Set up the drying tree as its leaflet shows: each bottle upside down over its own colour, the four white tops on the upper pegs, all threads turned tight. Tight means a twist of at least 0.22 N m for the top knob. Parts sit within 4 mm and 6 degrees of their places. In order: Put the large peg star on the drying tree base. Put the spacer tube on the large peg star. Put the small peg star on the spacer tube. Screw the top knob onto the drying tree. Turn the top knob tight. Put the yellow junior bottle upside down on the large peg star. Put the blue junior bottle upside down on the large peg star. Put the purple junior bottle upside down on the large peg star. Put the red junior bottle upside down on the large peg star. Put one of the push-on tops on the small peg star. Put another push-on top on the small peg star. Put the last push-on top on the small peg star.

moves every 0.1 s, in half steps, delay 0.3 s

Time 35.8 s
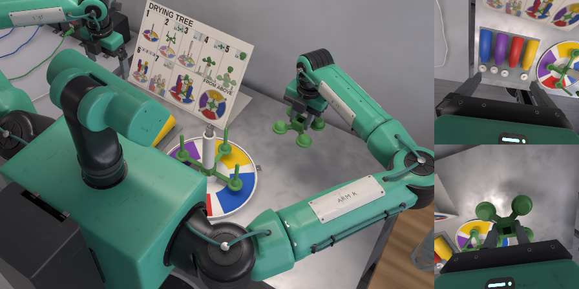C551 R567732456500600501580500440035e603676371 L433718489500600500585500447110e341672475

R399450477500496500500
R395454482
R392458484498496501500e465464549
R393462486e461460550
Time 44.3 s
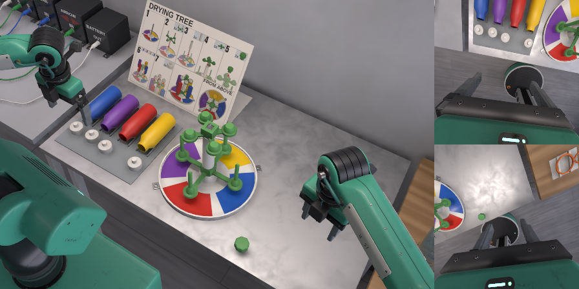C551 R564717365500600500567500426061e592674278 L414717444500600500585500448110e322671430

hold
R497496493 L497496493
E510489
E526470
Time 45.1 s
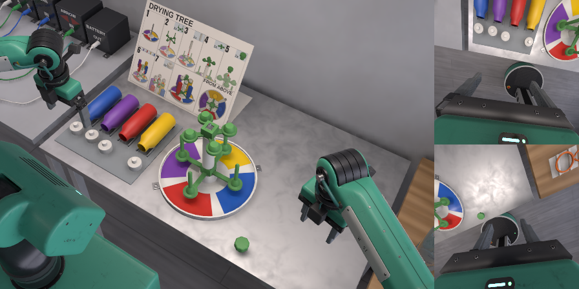C551 R564717365500600500567500426061e591674277 L413718444500600500585500448110e322672429

hold
hold
hold
hold
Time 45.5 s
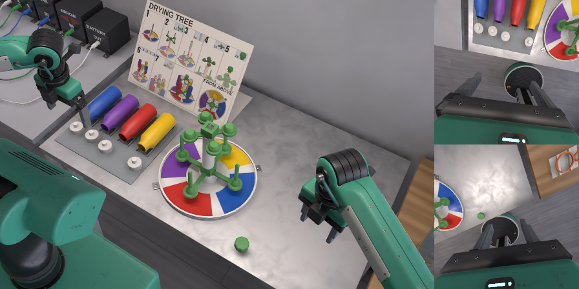C551 R564717365500600500567500426061e591674277 L413718444500600500585500448110e322672429

hold
R492510502500498500500
R482524508500494500500
R464546518500488500500
R452564525500482500500
R443578530500480500500
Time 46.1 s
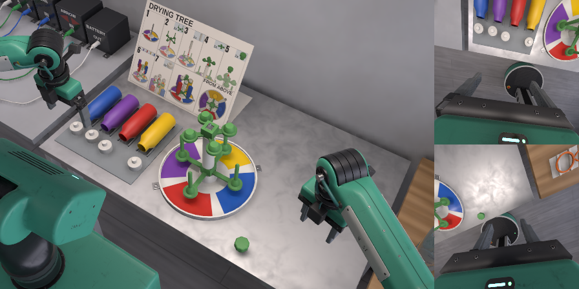C551 R563719365500600500568500427061e592674279 L413718444500600500585500448110e322672429

R440582532503478501500e501516564
R437584531503478501500 L499498498
R437584531501478502500
R438586533500478500500
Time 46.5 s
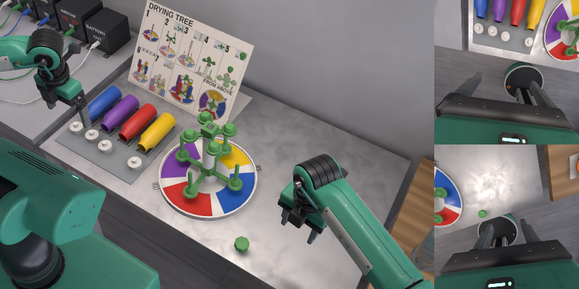C551 R553733371500600499577499436061e593678290 L413718444500600500585500448110e322672429

R440582532502478499500
R441578529503480501500
R448568527501482502500e487530567
R462552519501486502500
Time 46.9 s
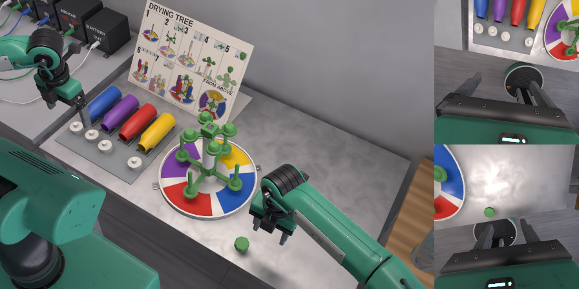C551 R540752379501600499586499450061e592685306 L413718444500600500585500448110e322672429

R475534512502492499500
R484522504502494499500
R490512503
R495506503501498502500
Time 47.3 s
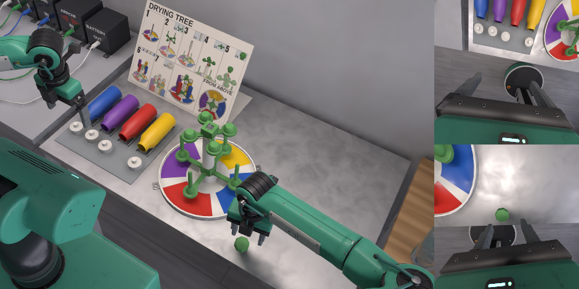C551 R530765384500600500592500460061e589690317 L413718444500600500585500448110e322672429

hold
R499500498
hold
hold
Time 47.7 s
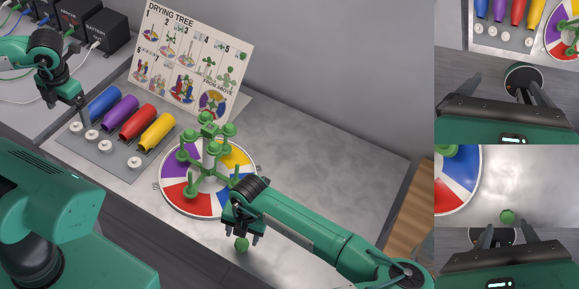C551 R528768385500600500593500463061e588691319 L413718444500600500585500448110e322672429

hold
R502510499
R503522498500502500500
R504540500
R504550500500502500500
R502546499500502500500
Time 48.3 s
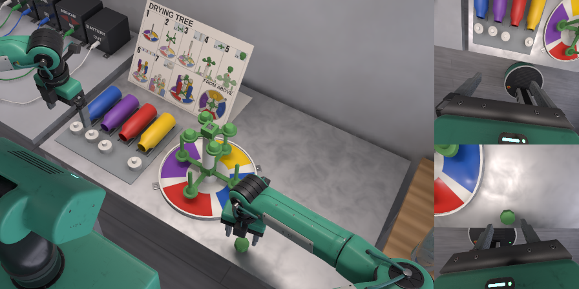C551 R528769385500600500593500463061e588692319 L413718444500600500585500448110e322672429

R501530497
R499514498
hold
hold
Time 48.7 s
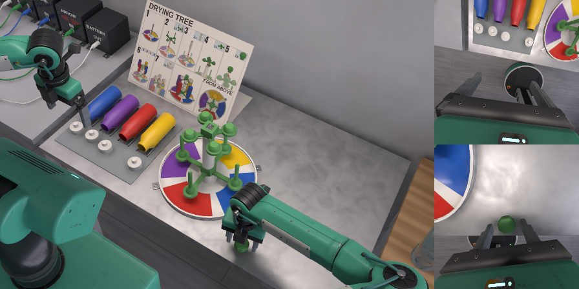C551 R529779386500600500592500461061e588697320 L413718444500600500585500448110e322672429

R501498497500500500460
R501498497500500500460
R501498497500500500460
R499498498502500499461
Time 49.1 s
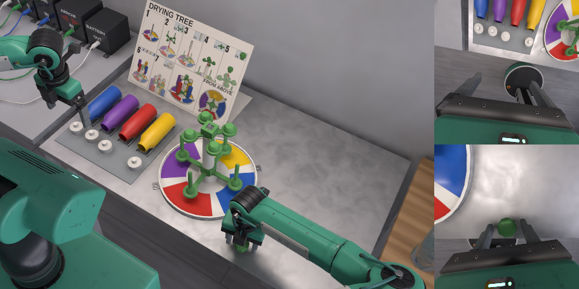C551 R529781386500600500592500461061e588698320 L413718444500600500585500448110e322672429

hold
R499498498500500500500
hold
R501498497
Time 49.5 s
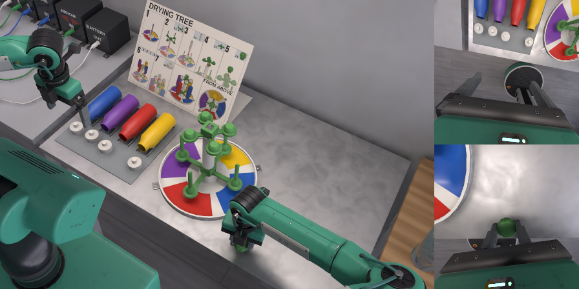C551 R529781386500600500592500461038e588698320 L413718444500600500585500448110e322672429

hold
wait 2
R499484498
R500466500
R495438507500498500500e501464506
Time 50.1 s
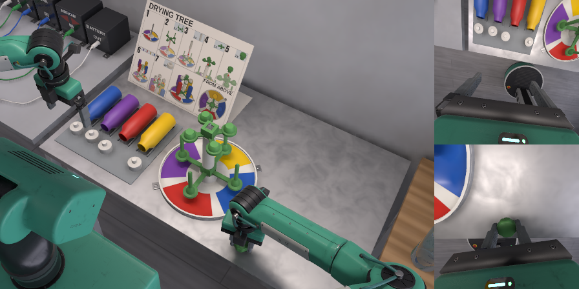C551 R529781386500600500592500461038e588698320 L413718444500600500585500448110e322672429

R487418517500496500500
R473408534500494500500
R463412548500492500500
R458412556500490500500
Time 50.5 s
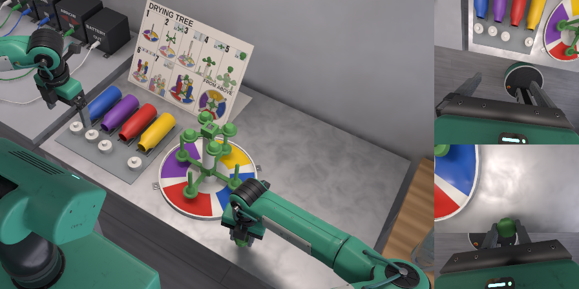C551 R528771387500600500592500462038e588694320 L413718444500600500585500448110e322672429

R458412556500490500500
R456412557500488500500e465452564
R458414556500488500500
R456412557500490500500
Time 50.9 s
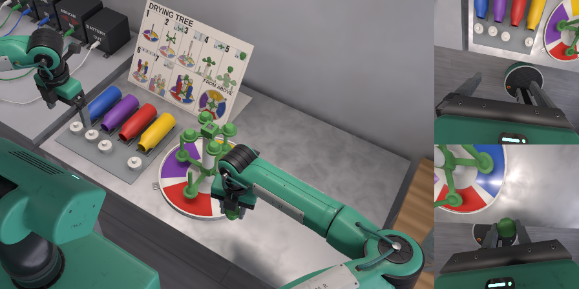C551 R520752397500600500595500468038e584685330 L413718444500600500585500448110e322672429

R458414556500490500500
R459414558502488499500
R461414561502488499500
R467420567500488500500
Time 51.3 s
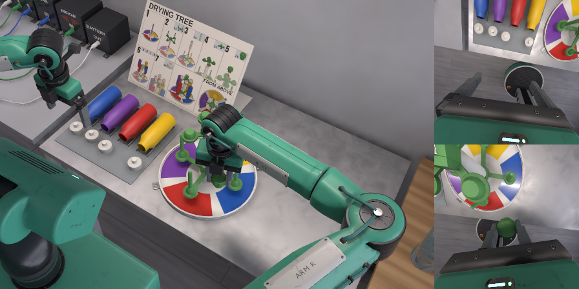C551 R509731412500600499597500477038e574673345 L413718444500600500585500448110e322672429

R474428577500488500500
R488452585503486501500
R504474585503486501500e449492545
R516494569502490499500
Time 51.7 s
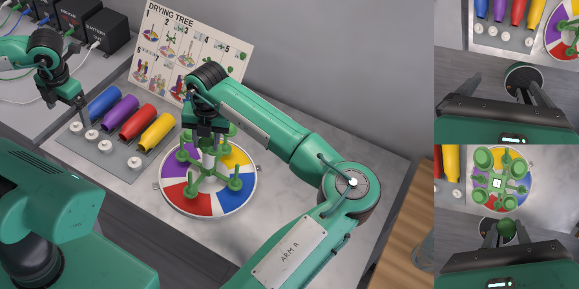C551 R502715425500600499599500485038e565667354 L413718444500600500585500448110e322672429

R521506546502494499500
R517510522502496499500
R511506512
R506504506
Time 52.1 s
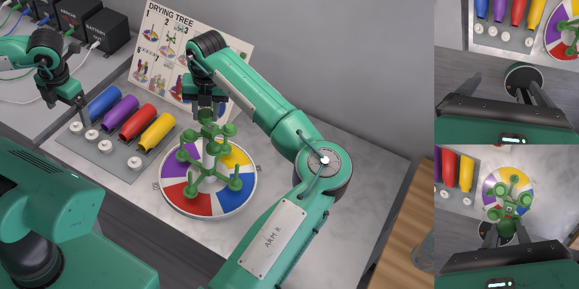C551 R503711442500600499600500494038e554665364 L413718444500600500585500448110e322672429

R504502503
hold
hold
hold
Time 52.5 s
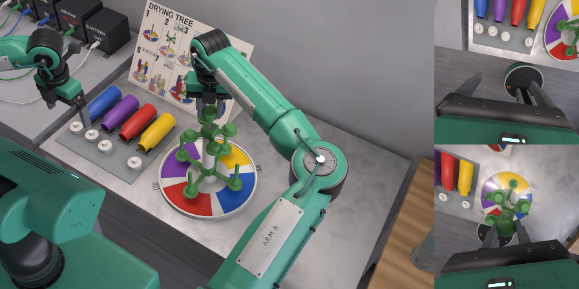C551 R505713444500600500600500495038e553666365 L413718444500600500585500448110e322672429

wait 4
R503498496
hold
R503498496
hold
hold
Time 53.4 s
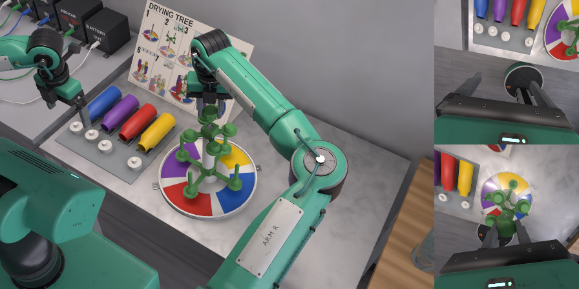C551 R505713444500600500600500495038e553666365 L413718444500600500585500448110e322672429

R500510496498498501500
R500520496
R501524497499500503500
R501520497
R501516497
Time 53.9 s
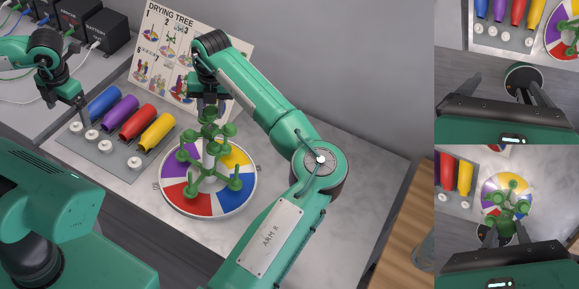C551 R505714444500600499600500495038e553666365 L413718444500600500585500448110e322672429

R500512496
R500508496
hold
hold
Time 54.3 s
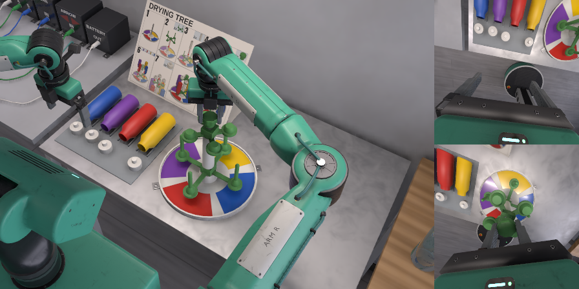C551 R506719444499600499600501495038e554669365 L413718444500600500585500448110e322672429

R501502497500546500500
R501502497500590500500
R501502497499608498500
R501502497499612498500e494486501
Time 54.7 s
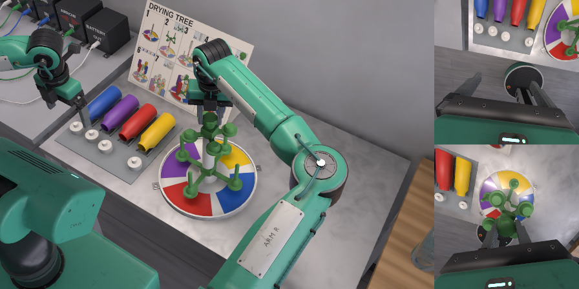C551 R506719444499600499598501482038e554669365 L413718444500600500585500448110e322672429

R501502497499612498500
R501502497499612498500
R501502497499612498500
R501502497499610498500e493482499
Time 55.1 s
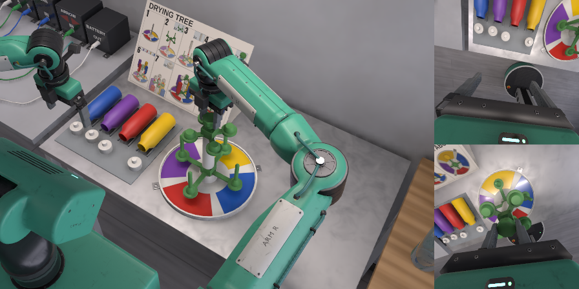C551 R505719444498600499564500423038e554668365 L413718444500600500585500448110e322672429

R501502497499612498500
R501502497499610498500
R503502496499610498500
R503502496499610498500
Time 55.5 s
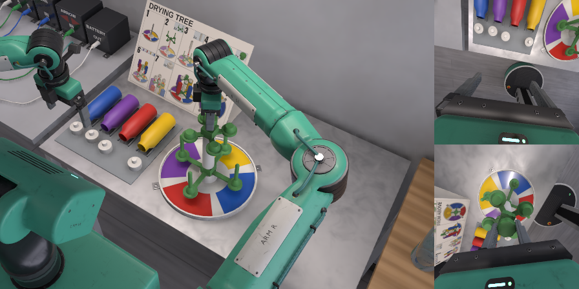C551 R505719444498600500487500401038e553664364 L413718444500600500585500448110e322672429

R503502496499612498500
R503502496499610498500e488480502
R503502496499610498500
R503502496499612498500
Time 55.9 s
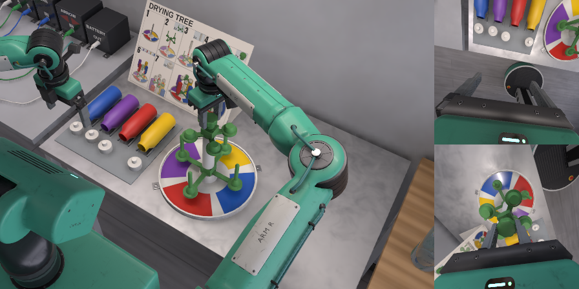C551 R505719444499600500419499442038e552660364 L413718444500600500585500448110e322672429

R503502496499612498500
R503502496501612497500e484474500
R503502496501612497500
R503502496499610498500
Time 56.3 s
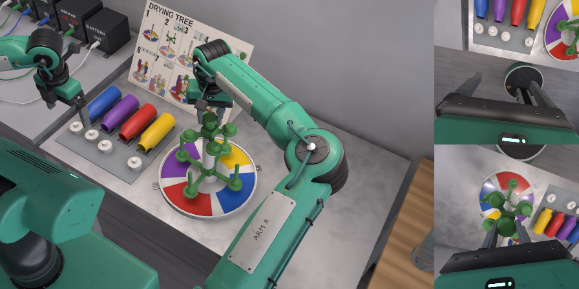C551 R505719445499600500402499520038e551656364 L413718444500600500585500448110e322671429

R503502496498608497500
R503502496498610497500
R503502496498610497500
R504502495497610499500e474474503
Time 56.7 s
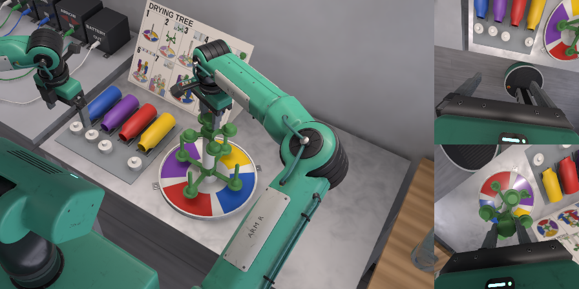C551 R505719445499600500448499585038e548650363 L413718444500600500585500448110e322672429

R504502495497612499500
R504502495496602497500
R504502495496566497500
hold
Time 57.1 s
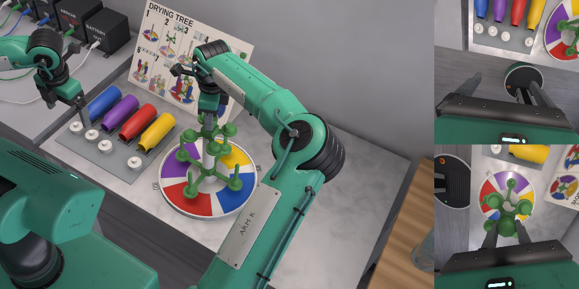C551 R505720445499600500526500596038e545645362 L413718444500600500585500448110e322672429

R503502496500504500500
hold
hold
R501498497500500500500
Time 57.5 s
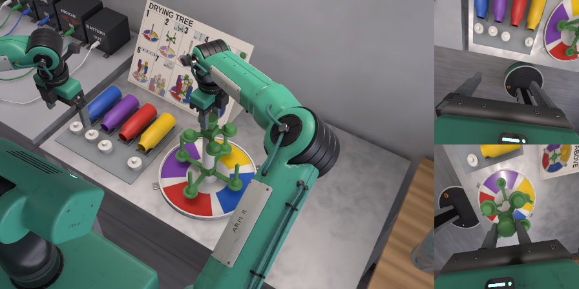C551 R505720445500600499562501579038e541641362 L413718444500600500585500448110e322672429

hold
hold
hold
R501498497500500500513
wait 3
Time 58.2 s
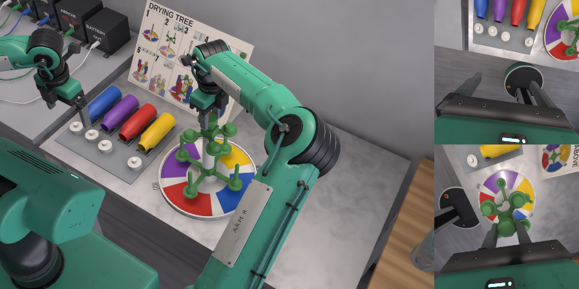C551 R505720445499600499562501578038e541641362 L413718444500600500585500448110e322672429

R500498496500496500500
R502500495500462500500
R503502496500422500500
R503502498498400501500
R501500497498396501500
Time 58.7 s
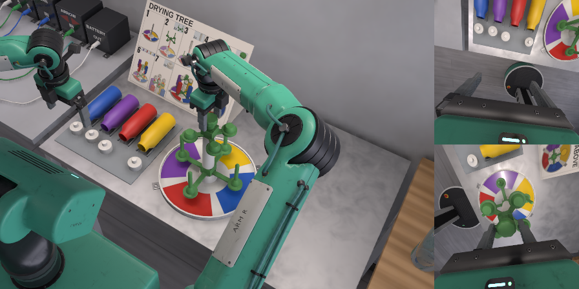C551 R505720445499600499561501579051e541641362 L413718444500600500585500448110e322672429

R501498497501394502500
R500498496501396502500
R500498496501396502500
R499498498500394500500
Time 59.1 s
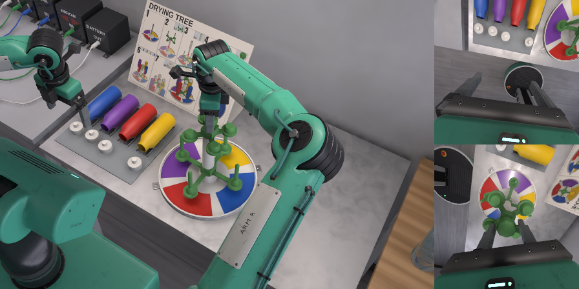C551 R506720444500600499499501600051e545646363 L413718444500600500585500448110e322672429

R499500498500394500500
R501498497501396502500e507522505
R501498497501396502500
R501498497501394502500
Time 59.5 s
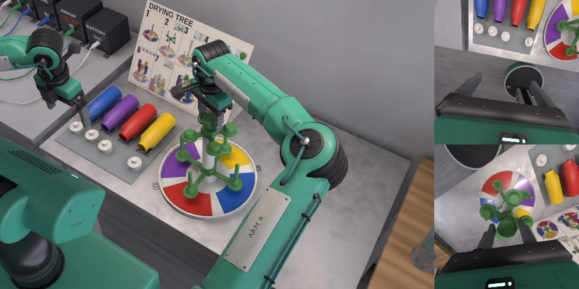C551 R505720444500600499429500570051e549652363 L413718444500600500585500448110e322672429

R501500497500394500500
R501500497500396500500
R499498498498394501500
R498498497499396503500
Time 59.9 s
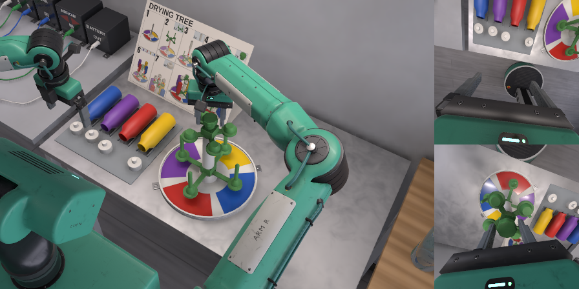C551 R506720444500600500400500499051e551657363 L413718444500600500585500448110e322672429

R500498496501394502500e503516505
R500498496501396502500
R501498497500394500500
R501498497500396500500
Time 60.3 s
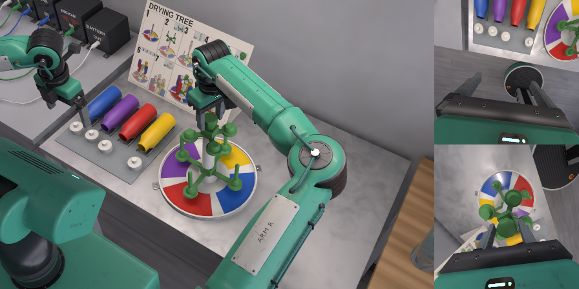C551 R505720444499600500437499423051e553662364 L413718444500600500585500448110e322672429

R501498497501394502500
R501498497499394503500
R501498497498394501500
R501498497500396500500e495510507
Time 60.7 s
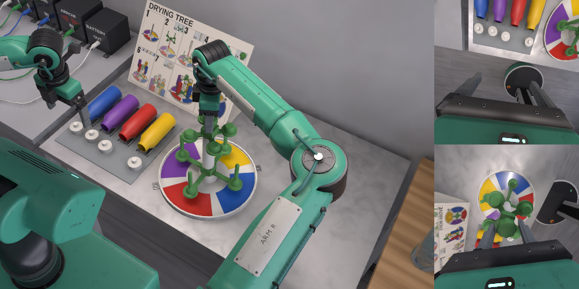C551 R505720444499600500500500400051e553665365 L413718444500600500585500448110e322672429

R500500496500394500500
R500498496501394502500
R500498496501396502500
R501498497500396500500
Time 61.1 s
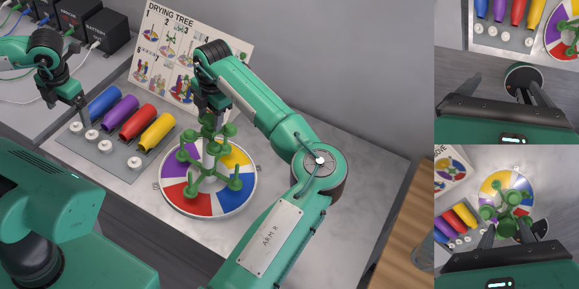C551 R506720445499600499571500429051e554668365 L413718444500600500585500448110e322672429

R501500497500430500500
R501498497500472500500
hold
R501496497500500500460
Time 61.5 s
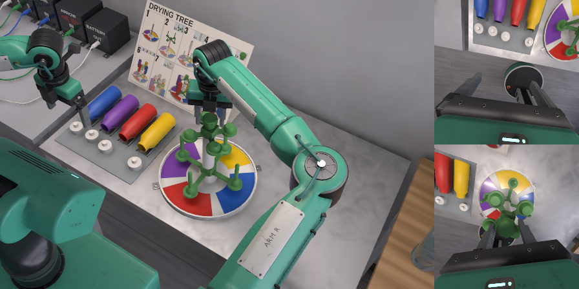C551 R506720444499600499600501500051e554671366 L413718444500600500585500448110e322672429

R501498497500500500460
R501498497500500500460
R501498497500500500490
R501498497500504500490
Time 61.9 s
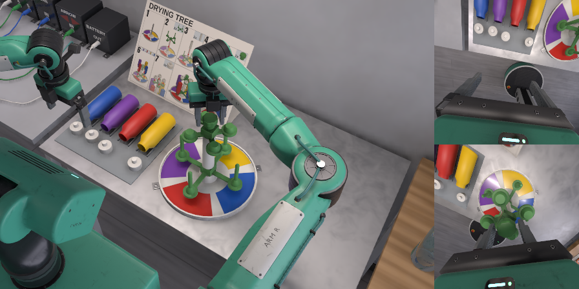C551 R506720444499600499599501512048e554671366 L413718444500600500585500448110e322672429

R501498497500538500490
R501498497502580499500
R501500497502602499500e497486499
R501500497500606500500
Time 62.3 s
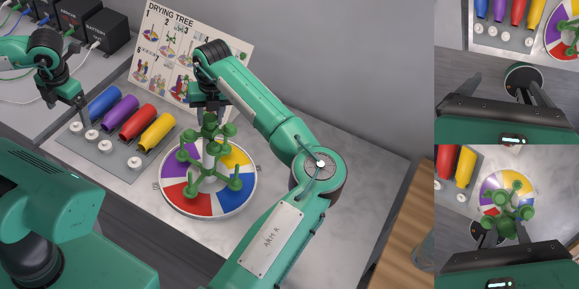C551 R506720444499600499600501502038e554671366 L413718444500600500585500448110e322672429

R501500497499610498500
R501498497499608498500
R501500497499606498500
R501500497499608498500e492484502
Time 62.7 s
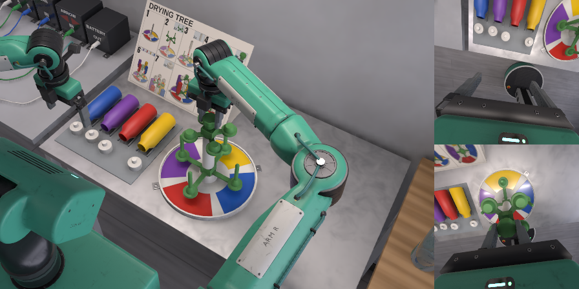C551 R505720444498600499572501430038e554668365 L413718444500600500585500448110e322672429

R501500497499608498500
R501500497499610498500
R501500497499608498500
R503500496499608498500
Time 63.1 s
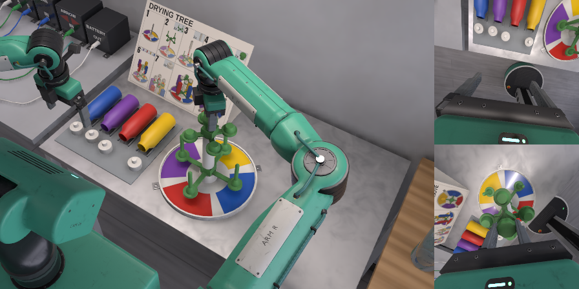C551 R505720444498600500500500400038e554665364 L413718444500600500585500448110e322672429

R503500496499608498500e489480501
R503500496499610498500
R503500496499610498500
R503500496499608498500
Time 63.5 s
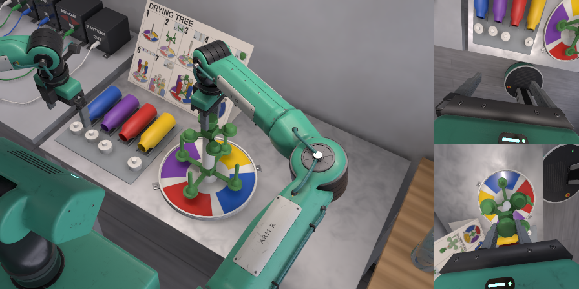C551 R505720445499600500428500430038e553661364 L413718444500600500585500448110e322672429

R503500496499608498500
R503500496501608497500e485476502
R503500496501608497500
R503500496499608498500
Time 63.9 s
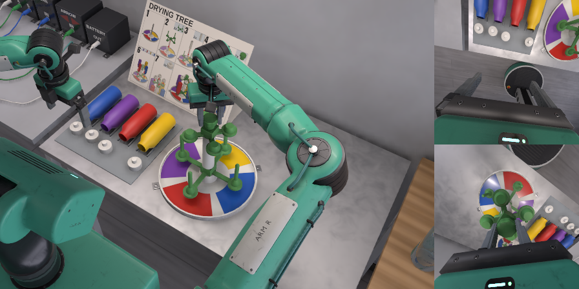C551 R505720445499600500400499494038e551658364 L413718444500600500585500448110e322672429

R503500496499608498500
R503500496498608497500
R503500496498610497500
R503500496498608497500e476472502
